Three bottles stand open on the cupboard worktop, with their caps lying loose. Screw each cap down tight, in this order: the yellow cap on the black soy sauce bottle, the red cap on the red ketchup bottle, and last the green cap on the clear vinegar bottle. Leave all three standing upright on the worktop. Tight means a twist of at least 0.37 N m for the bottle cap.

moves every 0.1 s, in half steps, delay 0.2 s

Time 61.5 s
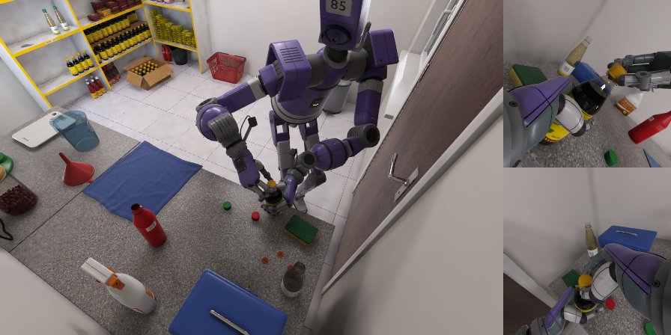C549 R515645360567574500492508401020t512529623i524564625m506565625r490540562e460643446 L510670358407526473472500596008t515469621i520441622m504451622r488444618e612661431

R501500503506532501500t510538482i496480492m498477489r500501497
R501500503505532503500i497480492m498477488e495490506
R501502503505534503500t514536483m499476488r500501498
R502502501504532502500 Lt504470489i500514496r500502500
R500502500502522501500t517536483m496474487r500501498
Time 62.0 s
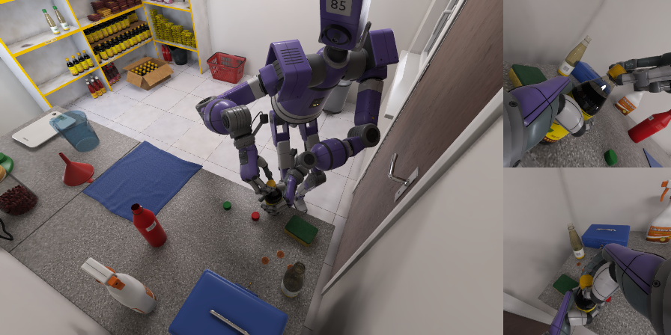C549 R515645360563576484463512408019t507531622i524563625m509566626r490541558e459642448 L510670358407527473472500596008t514468621i520441622m503451622r488444618e612660431

hold
R499500497t518536483m493473485r500501499
hold
Rt520536483r500501500
Rt521536483i496480492m500474486
